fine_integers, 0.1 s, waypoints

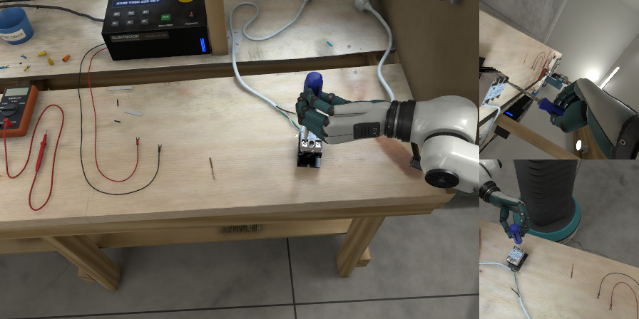R 518 -353 208, 94 -26 -21, 25 96 -7, 21, tips 15 27 124, 21 63 126, 3 64 126, -12 62 121, -27 60 109. Camera 275 58 770, 40 -36 -85, -73 -68 -6
51785,-35314,20799,1776,17783,-2501,2139,1458,2681,12442,2132,6282,12588,296,6357,12566,-1184,6233,12078,-2736,5953,10870

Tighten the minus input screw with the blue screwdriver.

51799,-35169,20485,3154,17732,-3662,690,1536,5234,11563,2050,4838,12097,319,5927,12437,-1142,5799,11914,-2717,5840,10935
